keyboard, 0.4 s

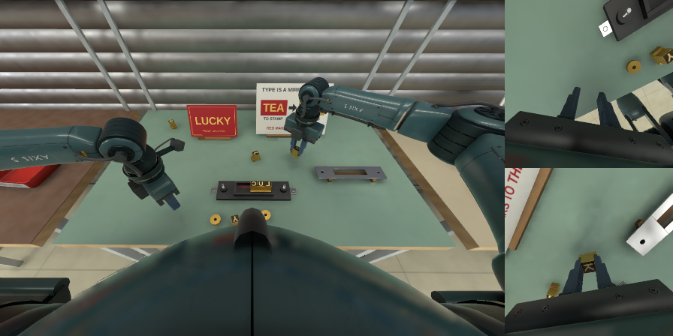R 159 424 433, -1 100 0, 77 1 -64, 21. L -217 401 218, 1 100 0, 71 0 -70, 32. Base. Head 0 51. Camera 486, 0 77 63, 100 0 0

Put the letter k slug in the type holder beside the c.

R> a84 r20 s60 e23 x21
